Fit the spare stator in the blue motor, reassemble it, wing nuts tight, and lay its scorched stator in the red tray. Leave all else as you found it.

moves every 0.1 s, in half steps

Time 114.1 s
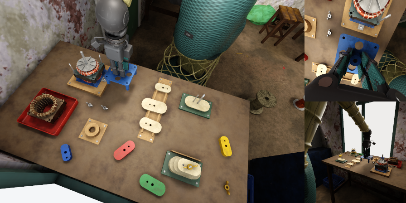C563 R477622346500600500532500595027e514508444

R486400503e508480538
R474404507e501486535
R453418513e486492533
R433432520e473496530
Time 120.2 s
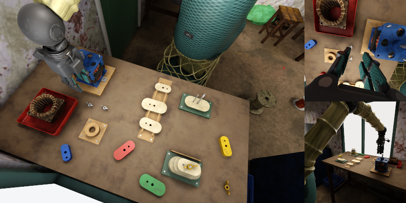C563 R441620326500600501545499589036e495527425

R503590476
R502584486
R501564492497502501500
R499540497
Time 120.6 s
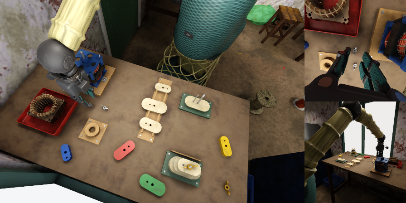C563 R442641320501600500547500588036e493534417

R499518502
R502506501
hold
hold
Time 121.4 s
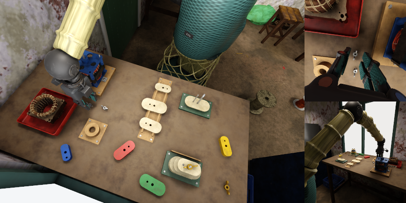C563 R441649320500600500547500588036e491537416

R502532501e493512491
R500532500
R500530500
R500524500
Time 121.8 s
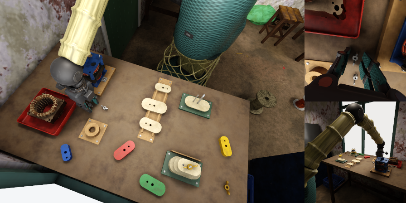C563 R442656320500600500547500588036e490540414

R500514500
hold
R500512500500500500464
hold
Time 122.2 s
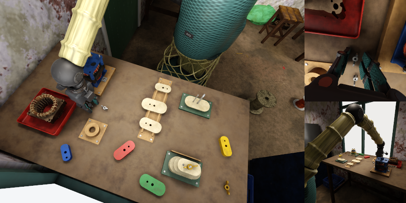C563 R442656320500600500547500588034e490540413

hold
hold
R500510500
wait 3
R500486500
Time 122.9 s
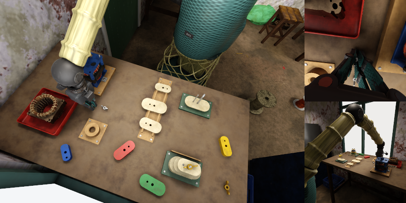C563 R442657320500600500547500588008e490540413

R500460500500498500500
R499426502500494500500
R500404504500488500500
R495402511500472500500e493466543
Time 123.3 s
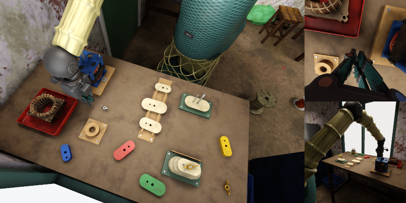C563 R441643321500600499543500590008e492534418

R489412517502456501500e479472547
R489434517501454498500
R492456514501460498500
R493472512500466500500
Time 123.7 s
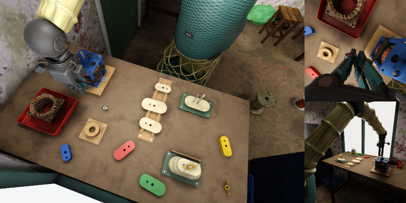C563 R439629324500600500516500599008e487530427

R493474512500464500500
R489468521500446500500
R484462528500424500500
R481464536500412500500e446502558
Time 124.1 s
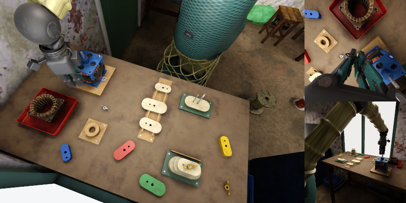C563 R437621329500600500471500596008e481528435

R481474536501408498500e442508558
R479486537503404499500e441512554
R479490535502404501500e444516553
R481492536500404500500
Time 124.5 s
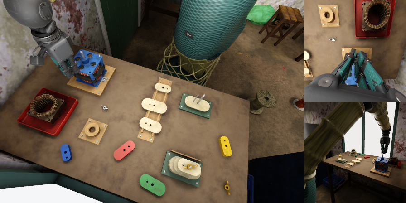C563 R432617337500600500415500553008e469530448

R481492536501404498500
R481494536501406498500
R479494535500406500500e449526551
R480494537500404500500e449530551
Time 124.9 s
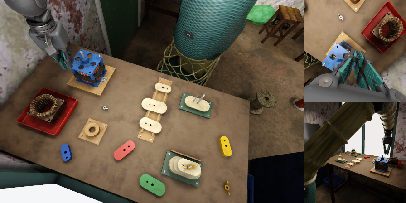C563 R428615345500600500401500483008e458535459

R481496536500408500500e455530547
R485506526500426500500
R491518518501448498500
R496530509501472498500
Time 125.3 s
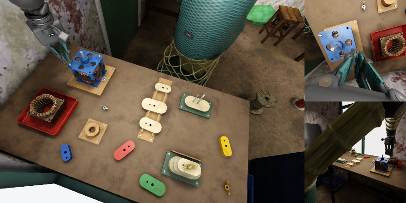C563 R424617351500600500426500433008e450541467

R499534502
R500522500
R503506499499500502500
hold
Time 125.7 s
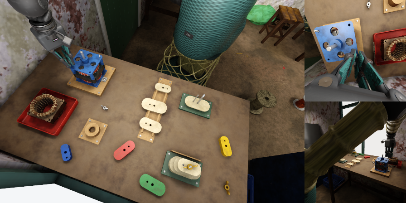C563 R424622351500600500429500430008e448542467

hold
R500502500
R500506500500502500500
R500508500500516500500
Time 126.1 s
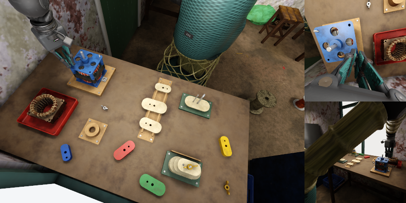C563 R424622351500600500428500430008e448542467

R500508500500530500500
R500506500500536500500e507494494
R500506500500536500500
R500508500500536500500
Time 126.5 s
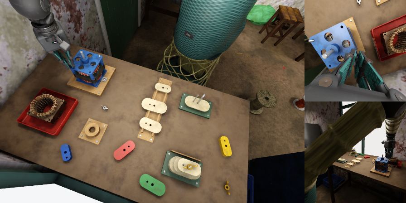C563 R424624351500600500413500450008e450541466

R500508500502534501500
R500510500502522501500
R500510500
R500508500
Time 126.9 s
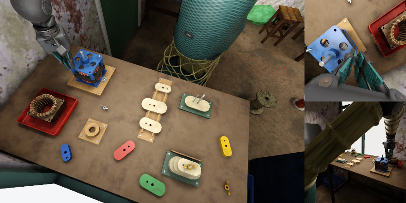C563 R424625352500600500406500465008e452539464

R498510499
hold
hold
R498510499500534500500e505494498
R498510499499568502500e519480490
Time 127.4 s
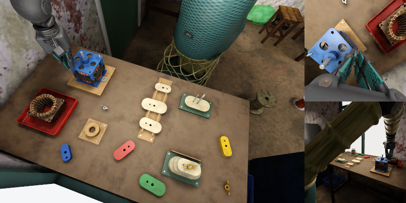C563 R424625352500600500402500482008e452539464

R498510499499582502500e530474484
R498510499500584500500e534474481
R498510499500584500500e536474480
R498510499499582502500e537472478
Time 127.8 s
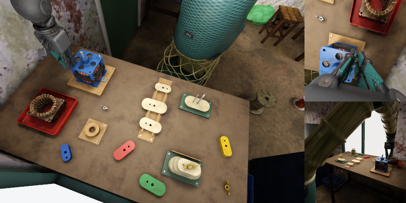C563 R424625352500600500410500543008e460533460

R498510499499582502500e538474476
R498508499500578500500
R498502499502548501500
R498496499501518503500
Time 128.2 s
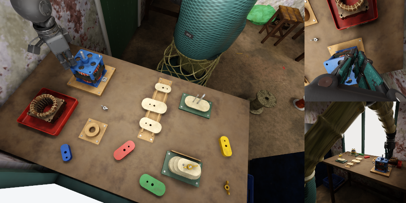C563 R424625351500600500437500578008e467528456

R498494499
hold
hold
R498494499500454500531
R498494499500406500500e453530531
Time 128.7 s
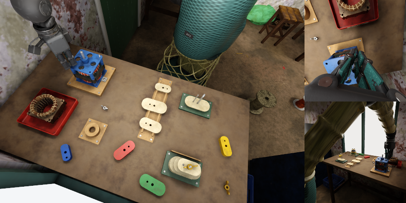C563 R424625351500600500428500569012e465528457

R498496499500390500500
R500500494500396500500
R502496464500436500500
R493494439500478500500e491530449
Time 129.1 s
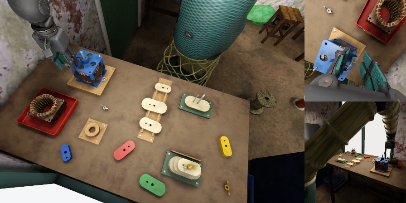C563 R423624349500600500400500508039e457536459

R459498451500492500500e486536455
R427500490500492500500e476534484
R442500537498492499500e475514529
R481500568499492502500e484488567
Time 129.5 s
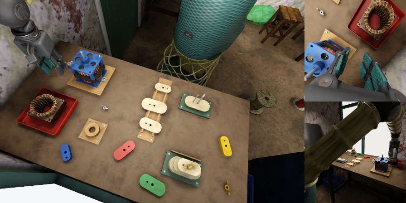C563 R412624345501600500400501501040e453542456

R501496582499490502500
R505496578500490500500
R532502550500490500500
R560502512500492500500
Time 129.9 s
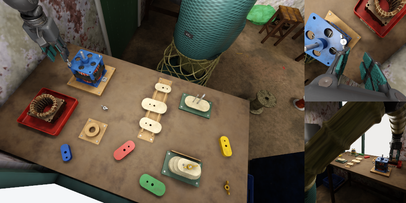C563 R415624360500600499400500494039e451537471

R553498465502492501500
R529498430503490499500
R514502413501490498500e504524422
R505502418500490500500e502528427
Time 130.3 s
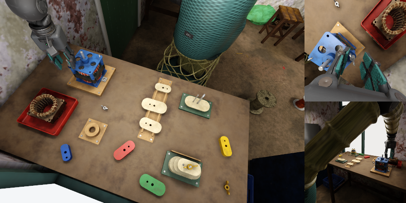C563 R422624348500600500401500487039e454538461

R475498445500490500500
R443500475498490499500
R445502523498490499500
R468500563499492502500
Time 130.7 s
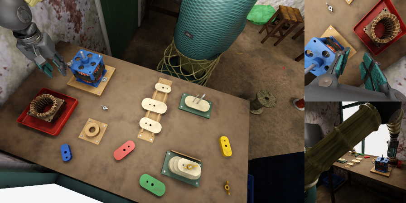C563 R414624343501600501402501479040e452544455

R482496581499492502500
R490496578500490500500e481490579
R521502554500490500500e492488562
R555500524500490500500e507482535
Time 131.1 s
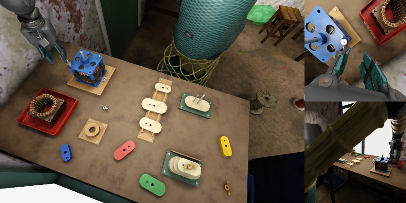C563 R412624357500600500404500474039e449541470

R559498477502490501500e514490486
R543498437502490501500
R531504418501490498500
R524502419501490498500
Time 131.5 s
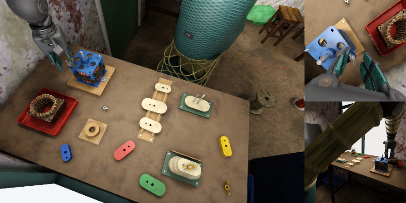C563 R423624348500600500406500465039e452540461

R487498441500492500500
R450498464497490501500
R443500512498490499500e477522510
R457502554500490500500e473506551
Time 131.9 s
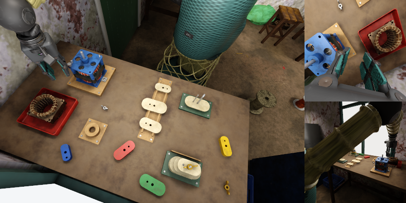C563 R416624341501600501409501459040e451545454

R464498574499490502500e476496570
R471496572499490502500e480494570
R509500558500492500500e492488562
R550500537500492500500e503480545
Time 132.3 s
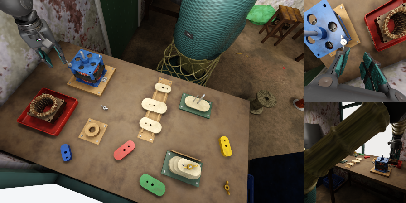C563 R412624356500600500412500452039e447544469

R562498491500490500500
R554498446502490501500
R548502425503490499500
R541500426501490498500
